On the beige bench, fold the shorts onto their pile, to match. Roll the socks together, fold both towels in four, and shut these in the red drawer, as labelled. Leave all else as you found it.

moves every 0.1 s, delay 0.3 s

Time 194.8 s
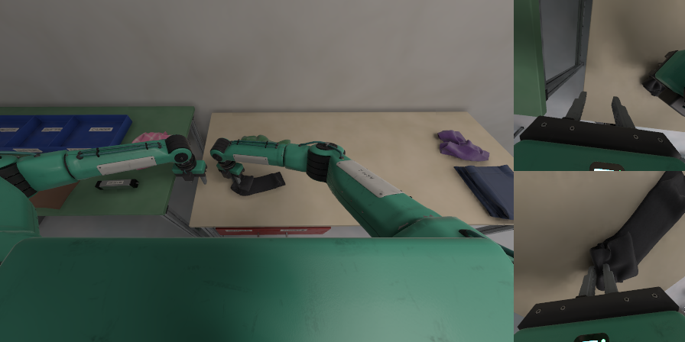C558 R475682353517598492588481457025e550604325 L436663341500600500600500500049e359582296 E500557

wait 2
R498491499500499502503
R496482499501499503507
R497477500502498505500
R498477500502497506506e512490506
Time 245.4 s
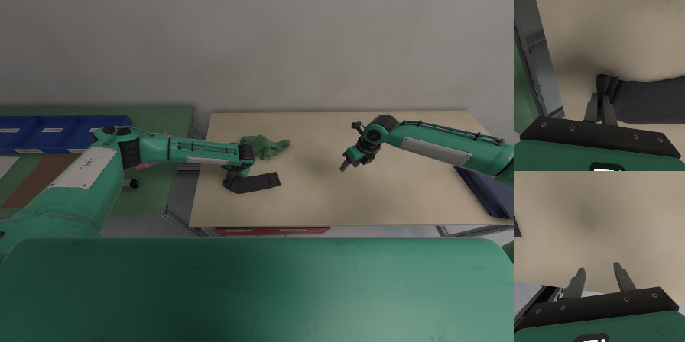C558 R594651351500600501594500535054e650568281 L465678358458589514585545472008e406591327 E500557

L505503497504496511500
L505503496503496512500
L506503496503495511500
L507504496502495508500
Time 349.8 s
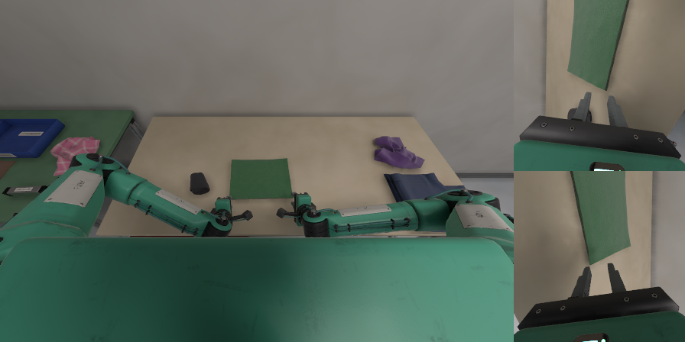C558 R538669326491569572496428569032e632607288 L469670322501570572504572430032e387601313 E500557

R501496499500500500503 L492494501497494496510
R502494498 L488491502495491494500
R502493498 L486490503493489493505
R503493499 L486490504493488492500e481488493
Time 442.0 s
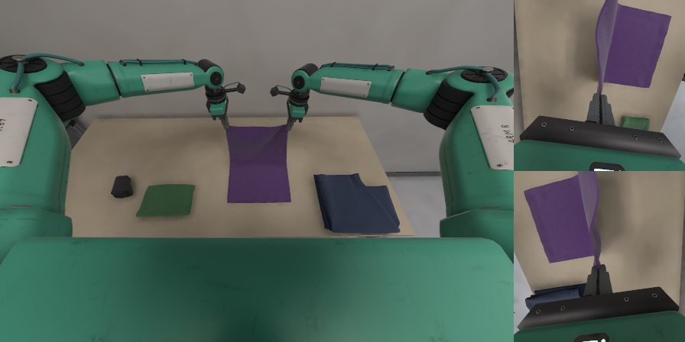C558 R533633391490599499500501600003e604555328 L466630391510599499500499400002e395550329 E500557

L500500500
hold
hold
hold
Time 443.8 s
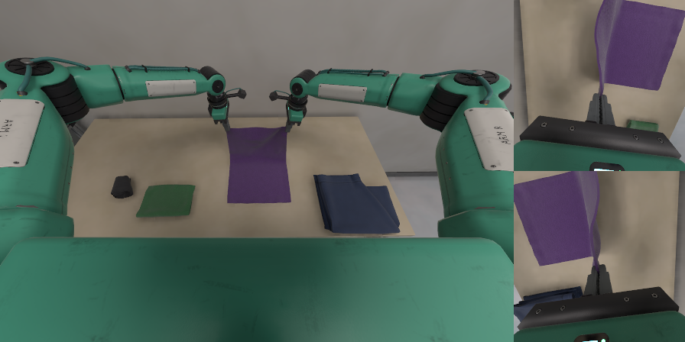C558 R533636391491599507500493600003e605556327 L466634390509599506501506400002e394551328 E500557

R500509471510500500500 L499509470510499500500
R500513471510500500500 L500514470510500500500
R500516472510500500500 L500516471510500500500
R500517473510500500500 L500517472510500500500
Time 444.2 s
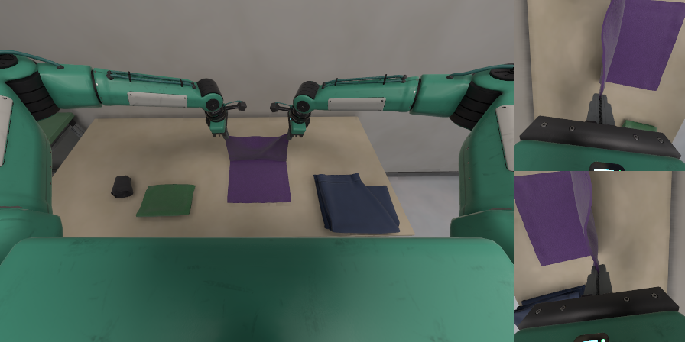C558 R533635378493598520500480598003e614551323 L466633378507598521501521402002e386546324 E500557

R500517474510500500500 L499518473510500500500
R500518475509500500500 L500518474509500500500
R500519475509500500500 L500519475509500500500
R501521476510500500500 L500520476509500500500
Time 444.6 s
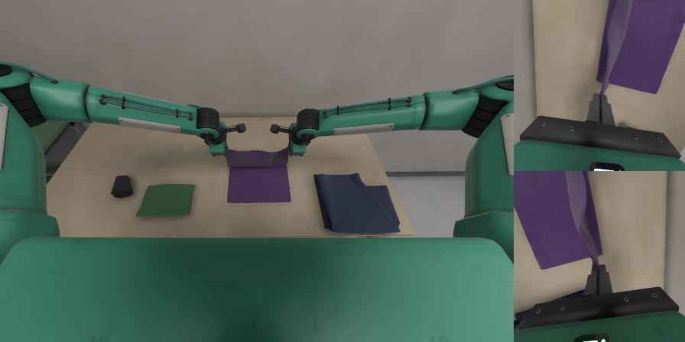C558 R533642367492593535500465594003e619555320 L466640365507593535501535406002e382549322 E500557

R501522478510500500500 L501521477509500500500
R501523479509500500500e499524497 L501523478510500500500e505528501
R501523479509500500500 L500524479510500500500
R500523480508500500500 L500524480508500500500
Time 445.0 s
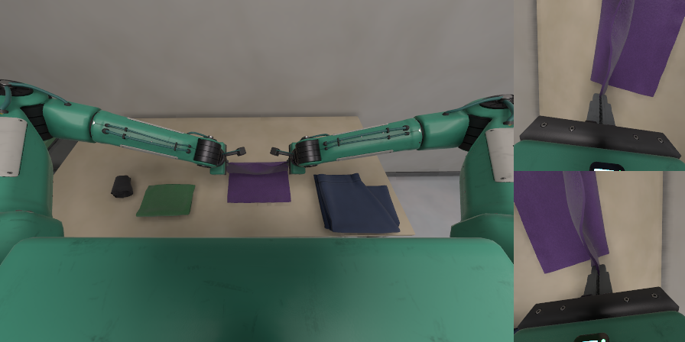C558 R533651356492587548500452588003e621564318 L466649355507588548501548412002e380558321 E500557

R500525480507500500500 L500525480507500500500
R500525482507500500500 L500525481507500500500
R501525483507500500500 L500525483506500500500e503533492
R500520487505500500500 L500521487505500500500e499533488
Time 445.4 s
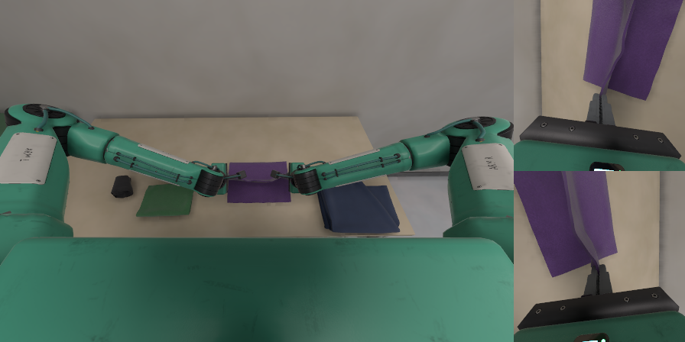C558 R533662347492581559500441581003e621576316 L466660346507581559501559419002e382571321 E500557

R500514491504500500500 L500514491504500500500
R500507495 L499507495
R500501498
hold
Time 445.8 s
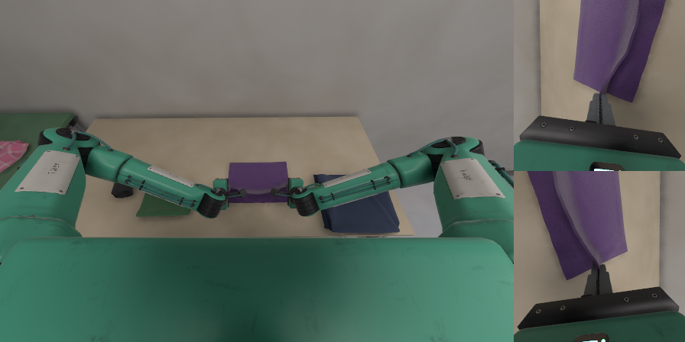C558 R533672341492575566500434575003e619588313 L466671339506575566501566425002e383586317 E500557

hold
hold
hold
R501499500 L500499500
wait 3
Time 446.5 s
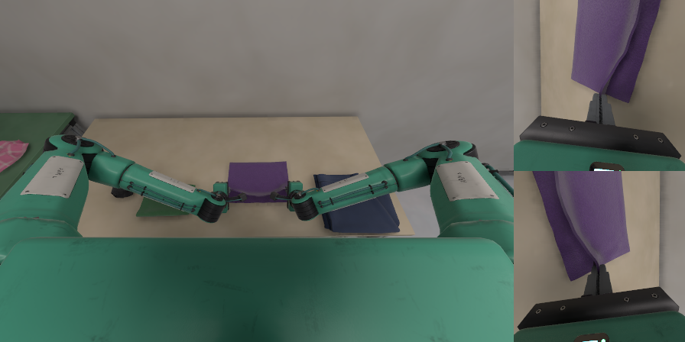C558 R533674340492574567500433574003e619590313 L466672338506574567501567426002e383588317 E500557

hold
R500501497501500499500 L500502496502500500500
R501502495502500499500 L501506493
R502504493503500500500e497504500 L501509491503500500500
R502506492503501500500e497507499 L502510491504500500500
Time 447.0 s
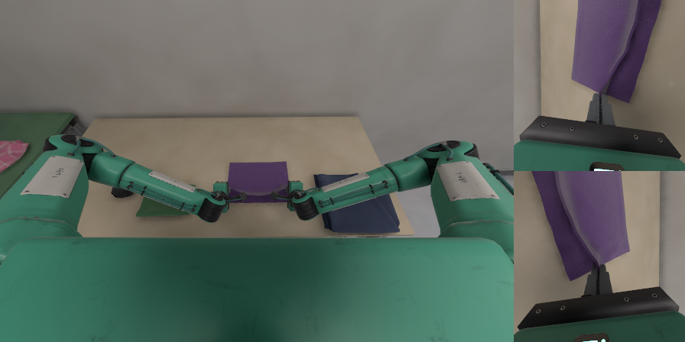C558 R534674340492574567500433574003e619589313 L466673338506574567501567426002e383588317 E500557

R502508492504501499500e495511498 L501512490504499501500
R502510491504501499500e496512497 L500513490503499501500e503520491
R501511491 L500513490502500500500e497522485
R500512491501500499500 L500513490e498518488
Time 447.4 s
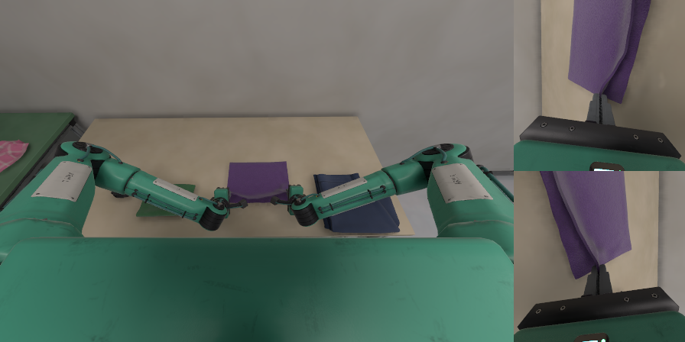C558 R535677337494571570500430571003e618592312 L467677334506571570500570429002e384593315 E500557

R499510492 L500510493501500500500
R500507495 L500507495
R501503498 L500503498
R500501498
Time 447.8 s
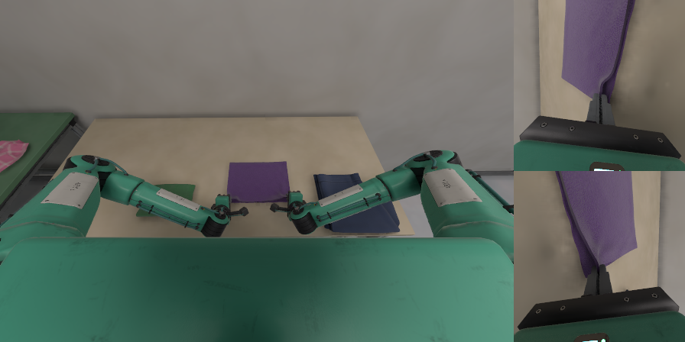C558 R535682334495569572499428569003e616597311 L467683330505569572500572431002e385601311 E500557

hold
hold
R500496502500500500516 L500496501500500500517
R500493502500500500520 L500494501500500500521
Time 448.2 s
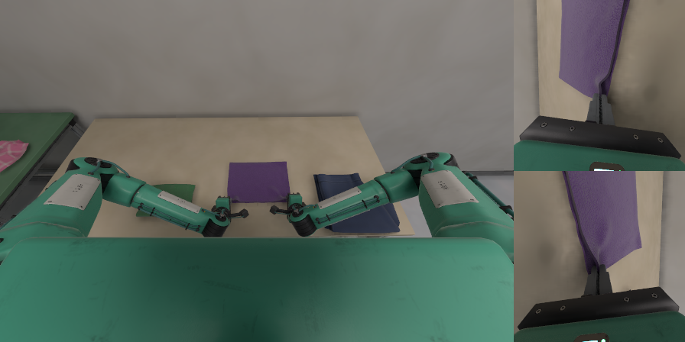C558 R535683333495569572499428570003e615598311 L467684330505569572500572431002e385603310 E500557

R501494492 L500494492
R501496481500500500503e505508491 L500495482500500500503
R500494479 L499494479
R499492483501500500503 L500492482
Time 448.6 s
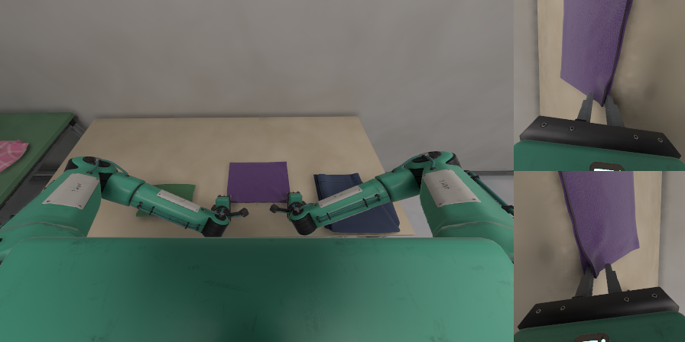C558 R535682333495570572499428570023e616598311 L467683330505569572500572431023e385602310 E500557

R500488487 L500489487
R500484489500500500503 L500484490501500500505e499496502
R500479492 L500478492e498492504
R500476494 L500476493
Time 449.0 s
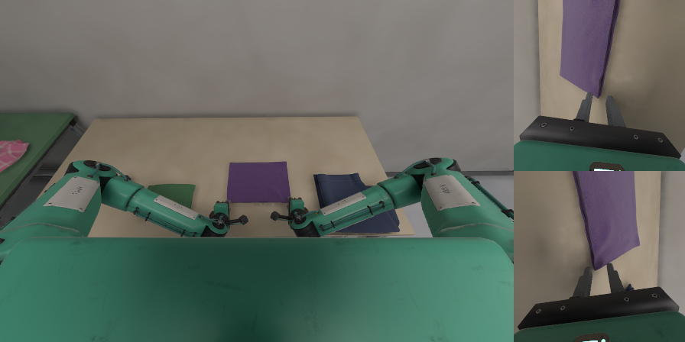C558 R535679325495569572499428569029e618600308 L467680322505569572500572430026e384604309 E500557

R500478496 L500479495
R500484497 L500485497
R500491499 L500491499
hold
